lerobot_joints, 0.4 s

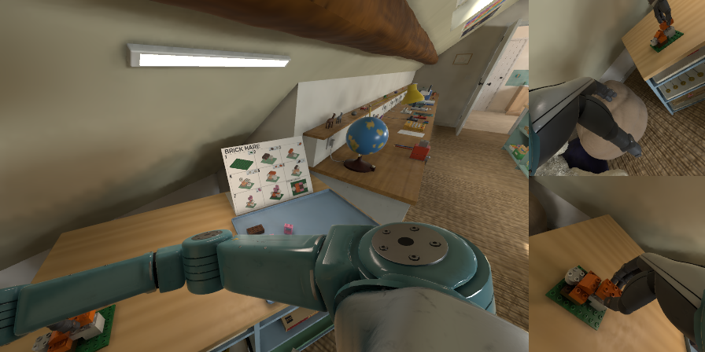R joints 75 -3 -69 66 19 -95 86, 623 2 84, 1 1 -100, 88 -47 0, 25, tips 15 26 124, 23 67 125, 6 67 125. L joints -3 64 34 123 75 -80 2, 431 419 193, 0 0 -100, -96 29 0, 96, tips 15 12 123, 21 -106 124, 4 -106 125. Torso joints 210. Base. Head -55 30. Camera 162 -74 567, 49 -71 -51, -82 -57 0
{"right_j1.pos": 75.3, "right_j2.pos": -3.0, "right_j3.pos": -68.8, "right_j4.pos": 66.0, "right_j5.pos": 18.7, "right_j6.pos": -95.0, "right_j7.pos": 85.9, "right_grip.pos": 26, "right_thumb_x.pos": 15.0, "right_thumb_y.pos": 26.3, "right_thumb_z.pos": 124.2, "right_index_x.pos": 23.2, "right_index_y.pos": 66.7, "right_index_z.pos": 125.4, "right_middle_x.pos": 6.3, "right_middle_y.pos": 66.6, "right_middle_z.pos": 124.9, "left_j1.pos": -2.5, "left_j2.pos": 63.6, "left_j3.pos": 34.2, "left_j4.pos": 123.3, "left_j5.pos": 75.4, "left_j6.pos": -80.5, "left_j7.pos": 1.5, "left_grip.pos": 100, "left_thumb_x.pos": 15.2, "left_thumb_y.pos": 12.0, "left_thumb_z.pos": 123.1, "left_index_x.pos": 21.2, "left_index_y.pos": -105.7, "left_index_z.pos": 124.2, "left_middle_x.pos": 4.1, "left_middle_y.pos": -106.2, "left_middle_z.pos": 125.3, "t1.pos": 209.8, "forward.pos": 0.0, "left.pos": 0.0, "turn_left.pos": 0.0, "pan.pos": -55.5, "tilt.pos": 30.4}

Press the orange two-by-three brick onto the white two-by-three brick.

{"right_j1.pos": 76.5, "right_j2.pos": -2.9, "right_j3.pos": -72.9, "right_j4.pos": 64.2, "right_j5.pos": 21.6, "right_j6.pos": -92.3, "right_j7.pos": 88.6, "right_grip.pos": 11, "right_thumb_x.pos": 18.2, "right_thumb_y.pos": 58.0, "right_thumb_z.pos": 112.0, "right_index_x.pos": 21.3, "right_index_y.pos": 50.3, "right_index_z.pos": 120.4, "right_middle_x.pos": 5.5, "right_middle_y.pos": 50.3, "right_middle_z.pos": 118.2, "left_j1.pos": -2.6, "left_j2.pos": 63.6, "left_j3.pos": 34.2, "left_j4.pos": 123.3, "left_j5.pos": 75.4, "left_j6.pos": -80.5, "left_j7.pos": 1.5, "left_grip.pos": 100, "left_thumb_x.pos": 15.2, "left_thumb_y.pos": 12.0, "left_thumb_z.pos": 123.1, "left_index_x.pos": 21.2, "left_index_y.pos": -105.7, "left_index_z.pos": 124.2, "left_middle_x.pos": 4.1, "left_middle_y.pos": -106.2, "left_middle_z.pos": 125.3, "t1.pos": 209.9, "forward.pos": 0.0, "left.pos": 0.0, "turn_left.pos": 0.0, "pan.pos": -55.4, "tilt.pos": 30.5}
